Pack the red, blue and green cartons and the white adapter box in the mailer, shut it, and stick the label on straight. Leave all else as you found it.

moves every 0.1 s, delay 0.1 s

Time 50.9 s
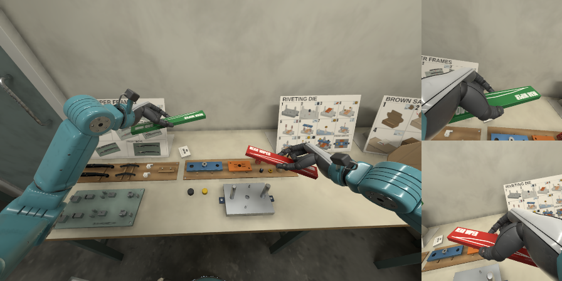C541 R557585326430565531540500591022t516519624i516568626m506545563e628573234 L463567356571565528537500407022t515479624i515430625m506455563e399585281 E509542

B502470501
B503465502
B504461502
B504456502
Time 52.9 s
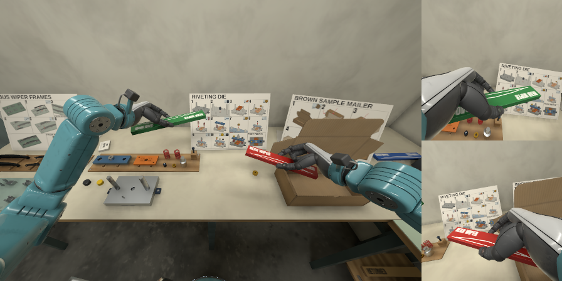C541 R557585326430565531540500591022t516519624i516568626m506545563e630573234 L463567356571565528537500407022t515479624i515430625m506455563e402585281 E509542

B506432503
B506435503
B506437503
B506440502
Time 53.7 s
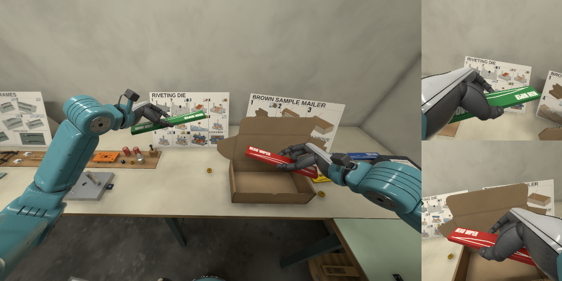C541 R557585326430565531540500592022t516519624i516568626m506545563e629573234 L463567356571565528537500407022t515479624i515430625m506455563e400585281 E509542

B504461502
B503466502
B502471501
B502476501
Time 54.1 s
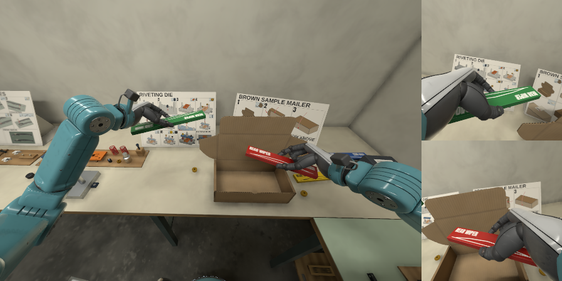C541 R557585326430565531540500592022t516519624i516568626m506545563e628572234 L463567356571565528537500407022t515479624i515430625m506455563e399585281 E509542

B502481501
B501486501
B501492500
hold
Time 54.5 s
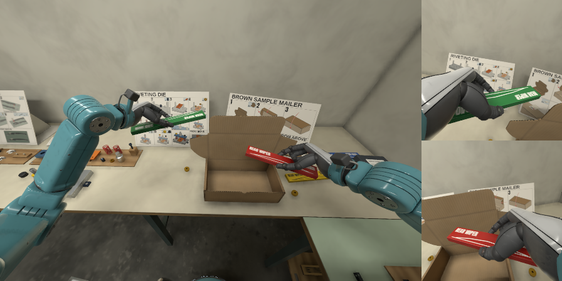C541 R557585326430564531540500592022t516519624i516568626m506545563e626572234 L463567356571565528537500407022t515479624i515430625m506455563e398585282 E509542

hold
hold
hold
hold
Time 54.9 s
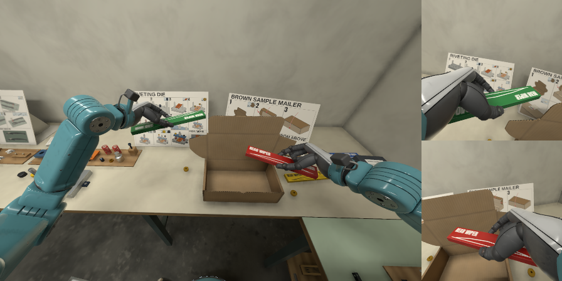C541 R557585326430565531540500591022t516519624i516568626m506545563e626573234 L463567356571565528537500407022t515479624i515430625m506455563e398585282 E509542

hold
Lt503481496
hold
hold
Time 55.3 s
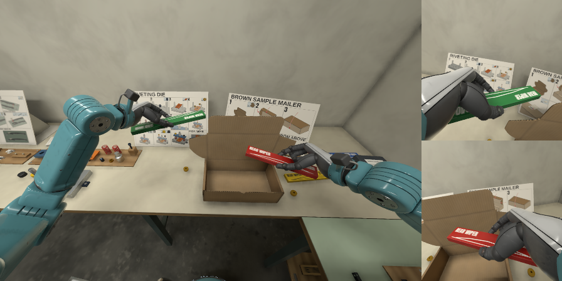C541 R557585326430565531540500591022t516519624i516568626m506545563e626573234 L463567356571565528537500407022t516479624i515430625m506455563e398585282 E509542

L493502489500502500500
L487506477500505500500
L490514465500507501500
L500522461500509501500
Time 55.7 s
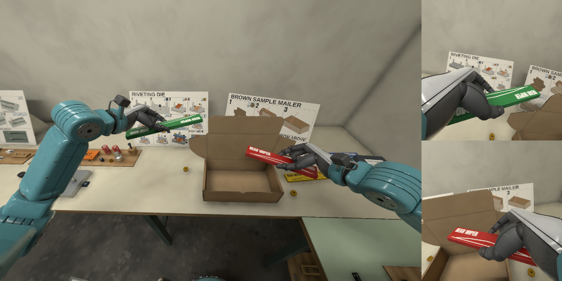C541 R557585326430565531540500592022t516519624i516568626m506545563e627573234 L460570348572565524531500405021t516479624i515430625m506455563e392586273 E509542

L519529467500510501500
L536533477499510501500t501481496
L546533487499509500500
L549531493500509500500
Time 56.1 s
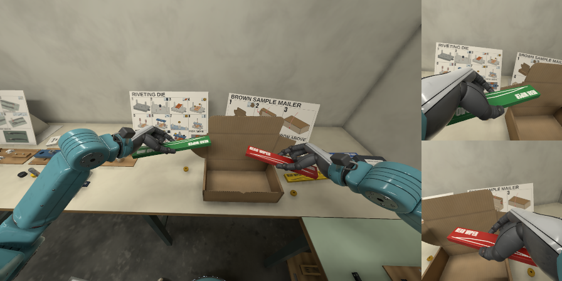C541 R557585326430565531540500591022t516519624i516568626m506545563e626573234 L472583337574566513518500402021t516479624i515430625m506455563e395594265 E509542

L551529497500509501500
L552528499500509501500
L553527501500509500500
L554526502500509500500
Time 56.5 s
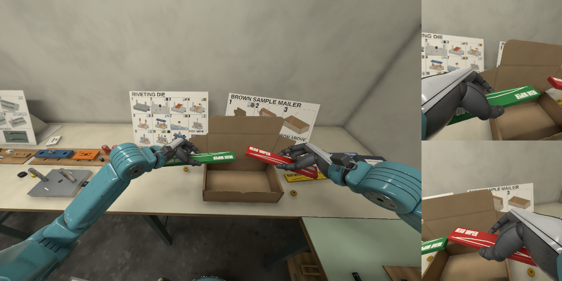C541 R557585326430565531540500591022t516519624i516568626m506545563e626573234 L494596336575566503504500400021t516479624i515430625m506455563e409601270 E509542

L554525503500506501500
L554525504500504501500t500481495
L552523505500502500500
L548521505
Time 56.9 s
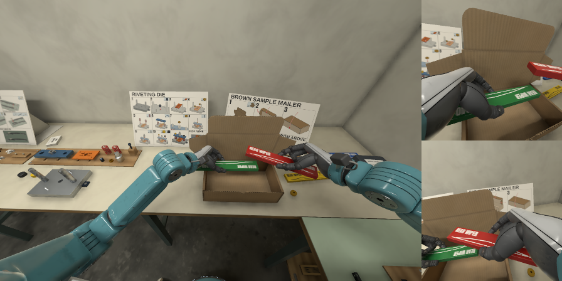C541 R557585326430565531540500591022t516519624i516568626m506545563e626573234 L517606337574567498497500400021t515479624i515430625m506455563e427606273 E509542

L539518505e527501507
L528515504e514496510
L513508503e505497507
hold
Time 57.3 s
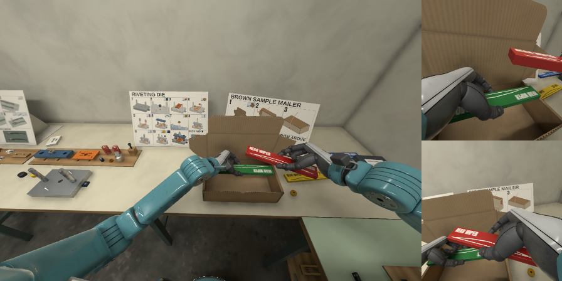C541 R557585326430565531540500591022t516519624i516568626m506545563e626573234 L529612338574567498497500400021t515479624i515430625m506455563e435605276 E509542

L500500500
hold
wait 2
L499512500500500503500
L499525500500500506500
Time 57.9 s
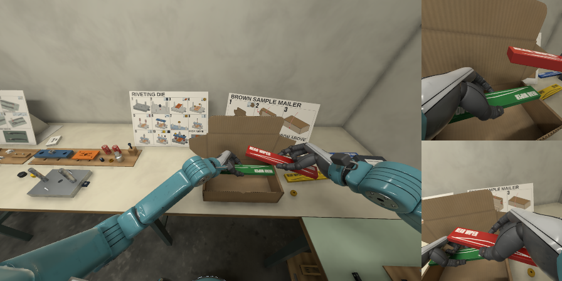C541 R557585326430565531540500591022t516519624i516568626m506545563e626572234 L530613338574567498497500400021t515479624i515430625m506455563e436605276 E509542

L500533499501500511500
L502534499501500515500
L502530500501500514500
L502525500500500512500
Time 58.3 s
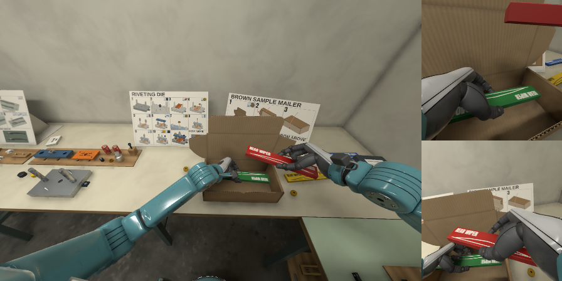C541 R557585326430565531540500591022t516519624i516568626m506545563e626572234 L530627338562579498497500400021t515479624i515430625m506455563e439606275 E509542

L501521500500500510500
L501516500500500508500
L501509500500500505500
hold
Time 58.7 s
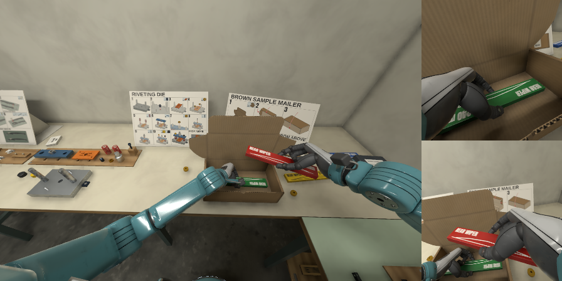C541 R557585326430565531540500591022t516519624i516568626m506545563e626572234 L529635338551586498497500400021t515479624i515430625m506455563e443606276 E509542

L500500500
hold
Lt501486497i502513497
Lt500495499i501505499
Lt500501500i500499500
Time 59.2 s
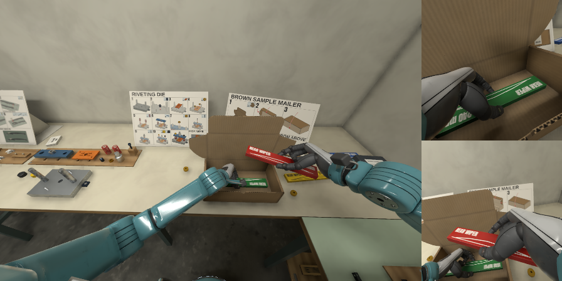C541 R557585326430565531540500591022t516519624i516568626m506545563e626572234 L530636338550587498497500400021t515479624i515430625m506455563e443606276 E509542

Lt500502500i500499500
Lt500502500i500498500
Lt500502500i500498500
Lt500505500i500494500m500501502
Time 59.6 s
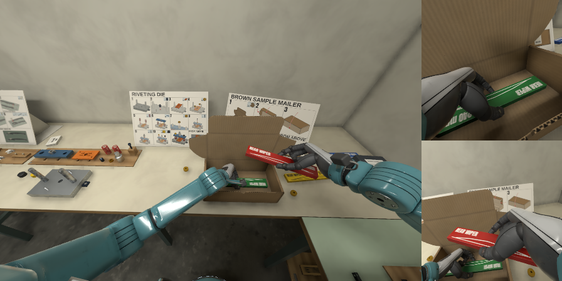C541 R557585326430565531540500591022t516519624i516568626m506545563e626572234 L530636338550587498497500400026t515482624i515427625m506455563e443606276 E509542

Lt500509500i500490500m500501506
Lt500507500m500502507
Lm500501507
Lm500500506
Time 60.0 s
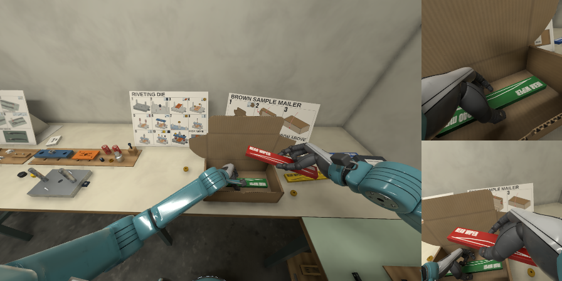C541 R557585326430565531540500591022t516519624i516568626m506545563e626572234 L530636338550587498497500400037t515489624i515418625m506457570e443605276 E509542

hold
L500499500
L500490500m500500501e498497505
L499479500500499500500m500500501e498496507
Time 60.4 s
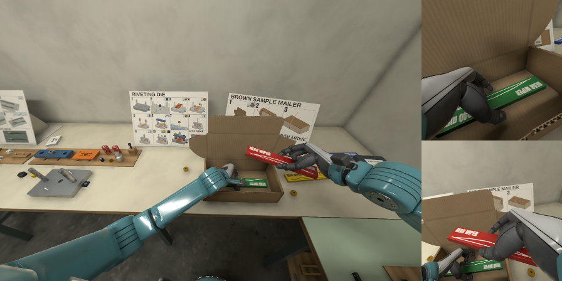C541 R557585326430565531540500591022t516519624i516568626m506545563e626572234 L529634338550587498497500400038t515490624i515417625m506457573e442605277 E509542

L496468499500495499500e501497504
R498502501 L491460497500489499500e502498503
R490510505500498500500 L477456494500484499500e492496506
R481520510500495500500 L463457491500481499500e488501499
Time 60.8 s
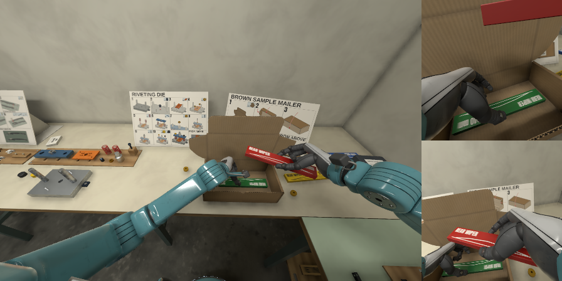C541 R555587327430564530539500592022t516519624i516568626m506545563e625574236 L525618337551586506512500401038t515490624i515417625m506457574e441604279 E509542

R469529516500489499500 L449467491500480498500
R462535520499484498500 L442477491500479498500
R460539522499482498500 L437486494501479499500
R463540520500482499500 L435492496501479499500
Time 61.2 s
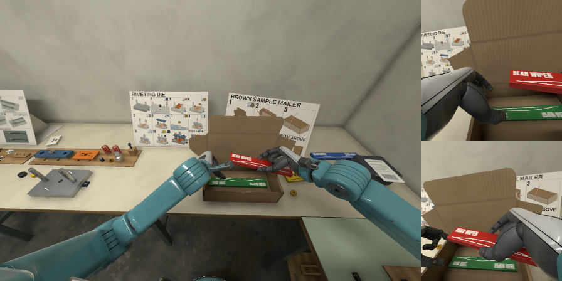C541 R541601335426566515520500598022t516519624i516568626m506545563e616583247 L502607334550584522540500408038t515490624i515417625m506457574e432607273 E509542

R472535515500485499500 L434498499500480499500e466502481
R482527510500489499500 L435501501500480499500e465499481
R491515505501494499500 L435504503501480500500e466498480
R497506502 L436505504501480500500e468497478
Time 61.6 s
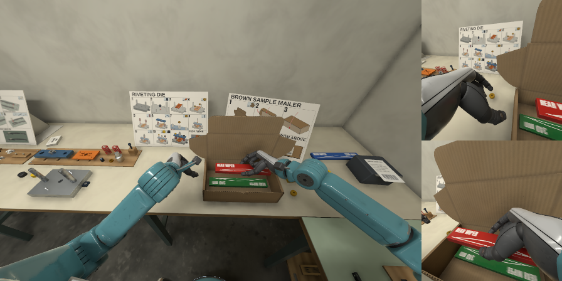C541 R532613339426567502503500600022t516519624i516568626m506545563e610585254 L474607335543583536565499424038t515490624i515417625m506457574e418607264 E509542

R500500500500500500500 L436506506501480500500e470496478
L437508508502480499500e473494479
R501500500 L437509510502480499500
L438510512501480500500
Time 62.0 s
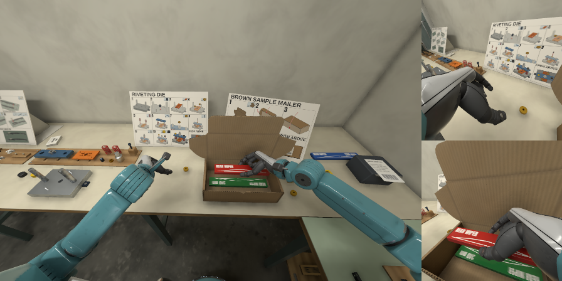C541 R532613339426567502503500600022t516519624i516568626m506545563e610585254 L447610339533581549584499445038t515490624i515417625m506457574e406605255 E509542

L438510512501480500500e485494487
L439510513502480500500e486494490
L439510514502480500500e490495494
L439511514502480500500e494497498
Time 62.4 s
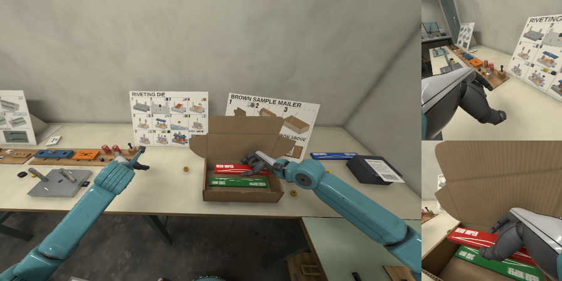C541 R532613339426567502503500600022t516519624i516568626m506545563e610585254 L420614345518580558596499471038t515490624i515417625m506457574e401602251 E509542

L439511515502480500500e497497502
L440511515502480501500e499498507
L440510515502480501500e500497512
L440509514502479501500e500497516
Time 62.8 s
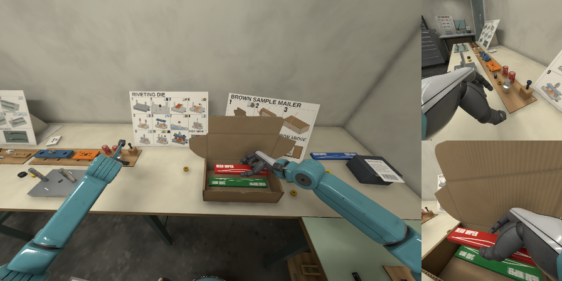C541 R532613339426567502503500600022t516519624i516568626m506545563e610585254 L394618351500578563600500500038t515490624i515417625m506457574e400601253 E509542

L439509512502479500500e501496519
L439508511502479500500e501495521
L440507509501479501500e500492523
L444505507501480501500e500491524
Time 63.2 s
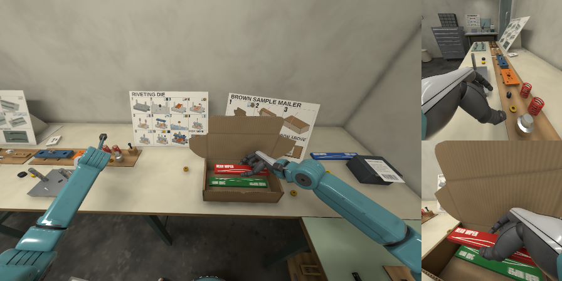C541 R532613339426567502503500600022t516519624i516568626m506545563e610585254 L367622355481577562596499530038t515490624i515417625m506457574e399599261 E509542

L454504504501484501500e500491521
L466503502501489501500e499493515
L482501501501494501500
hold
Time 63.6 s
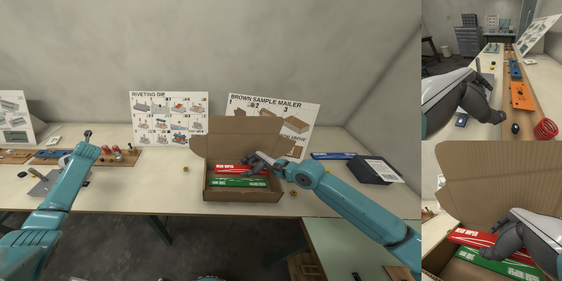C541 R532613339426567502503500600022t516519624i516568626m506545563e610585254 L351623356470576558589500546038t515490624i515417625m506457574e399596268 E509542

hold
L501500500
R499501501 L500500500
R498510504500499499500
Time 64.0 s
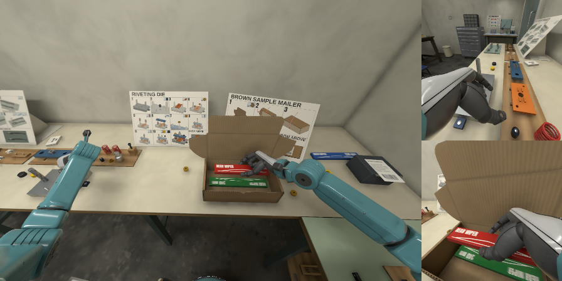C541 R532613339426567502503500600022t516519624i516568626m506545563e610585254 L351622356470575559589500546038t515490624i515417625m506457574e399596268 E509542

R496520506500499497500
R496528504500499493500
R497531501500500489500
R499527500500500489500
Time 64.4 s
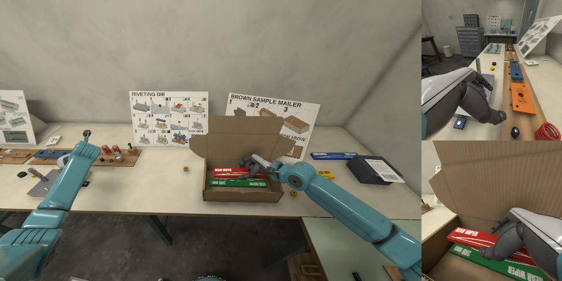C541 R531623340432574501501500600022t516519624i516568626m506545563e606588256 L351623356470575559589500546038t515490624i515417625m506457574e399596268 E509542

R499521500499500491500
R499517500499500493500
R499513500500501494500
R500508500500500496500
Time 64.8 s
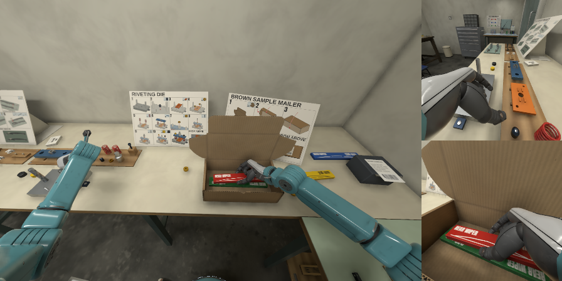C541 R531631340441581501502500600022t516519624i516568626m506545563e603590257 L351622356470575559589500546038t515490624i515417625m506457574e399596268 E509542

R500503500500500498500
hold
hold
Rt500514498i501485496 L500489500t500502500i500497500
